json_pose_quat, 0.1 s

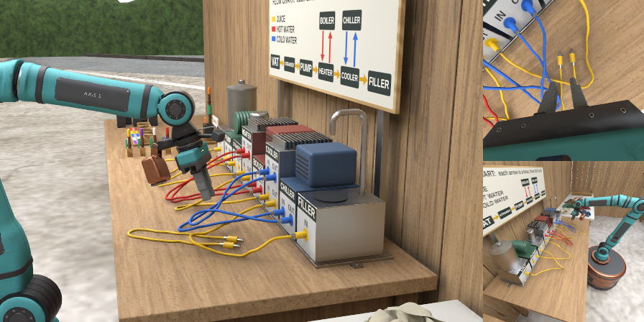R 512 -155 128, 27 -15 -95, -51 -86 -1, 25. Base. Camera 180 -1419 536, 31 92 -24, 95 -32 -1
{"arm": {"position": [0.512, -0.155, 0.128], "rotation": [0.038, 0.953, -0.259, 0.155], "gripper": 0.025}, "base": [0.000, 0.000, 0.000]}

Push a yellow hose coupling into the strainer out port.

{"arm": {"position": [0.505, -0.183, 0.074], "rotation": [0.043, 0.946, -0.286, 0.149]}}
